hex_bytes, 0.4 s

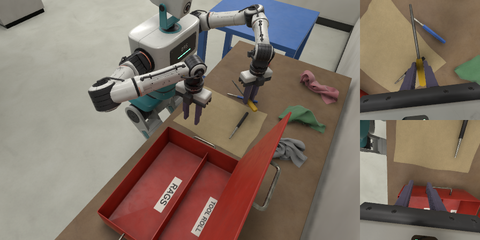R 52 756 651, 0 100 0, 82 0 -57, 40. L 320 802 803, 0 100 0, 94 0 35, 22. Base. Camera 904, 0 76 65, 100 -1 0

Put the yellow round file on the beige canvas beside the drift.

800800800800800800AFC6F85A98017FE80DB77FF9800800800
